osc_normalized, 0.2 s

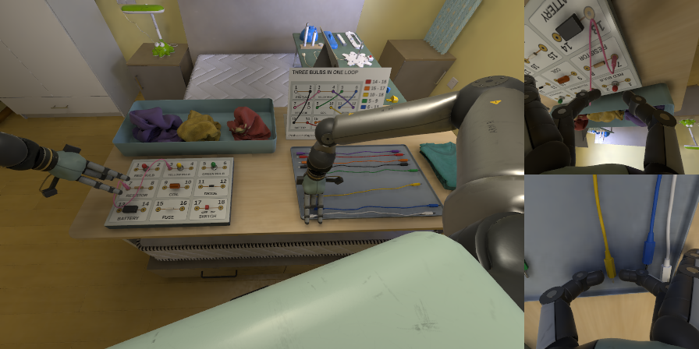R 428 -308 7, -4 1 -100, -96 27 4, 19, tips 0 -19 129, 23 101 131, 0 17 131, -23 101 131. L 657 336 149, 27 -36 -89, 75 66 -4, 31, tips 0 25 145, 23 -102 129, 0 -23 147, -23 -101 130. Base. Head -19 54. Camera 125 -23 686, 55 -19 -81, -32 -95 0

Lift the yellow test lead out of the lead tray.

[-0.001, -0.005, -0.007, 0.000, 0.000, 0.000, 0.83, 0.000, 0.030, 0.000, 0.000, 0.000, 0.000, 0.000, -0.029, 0.000, 0.000, 0.000, 0.000, -0.019, 0.013, 0.045, 0.000, 0.001, -0.007, 0.60, 0.000, -0.018, 0.000, 0.000, 0.000, 0.000, 0.000, 0.024, -0.004, 0.000, 0.007, 0.006, 0.000, 0.000, 0.000, 0.000, 0.000]
